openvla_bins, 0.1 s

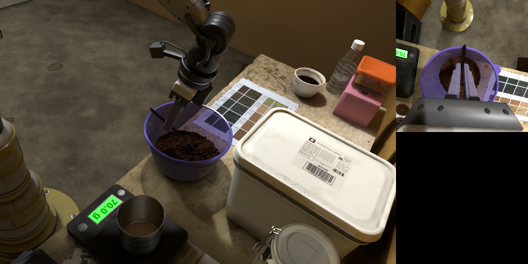R -60 -20 692, -37 59 72, 41 -59 70, 7. Camera 558, 14 -72 -68

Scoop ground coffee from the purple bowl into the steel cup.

127 127 127 126 132 124 0
